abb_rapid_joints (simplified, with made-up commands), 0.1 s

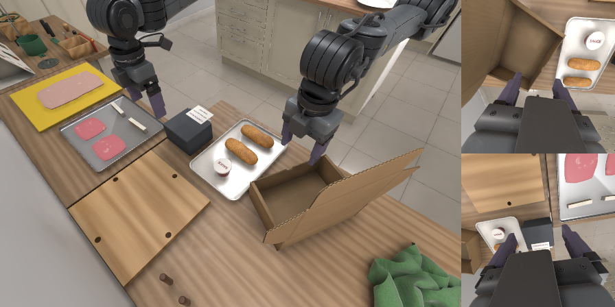R joints 19 -3 -9 76 1 -95 9, 538 -163 1068, 0 0 -100, 0 -100 0, 94. L joints -4 2 -7 103 2 -100 -2, 401 212 1060, -2 2 -100, -13 -99 -2, 66. Torso joints 741. Base. Camera 735 304 1446, -45 -41 -79, -66 75 -1
T_ROB_R: MoveAbsJ [19.2,-3.1,-9.2,75.9,1.0,-95.4,8.7], v10, fine, tool0;
T_ROB_R: g_MoveTo 94.0;
T_ROB_L: MoveAbsJ [-4.2,1.9,-7.3,103.3,1.8,-100.2,-1.6], v10, fine, tool0;
T_ROB_L: g_MoveTo 65.7;
Set_torso [741.1];
Set_base [0.0,0.0,0.0];

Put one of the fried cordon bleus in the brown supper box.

T_ROB_L: MoveAbsJ [-3.3,2.4,-10.9,100.5,-1.1,-99.3,-4.2], v150, fine, tool0;
T_ROB_L: g_MoveTo 58.0;
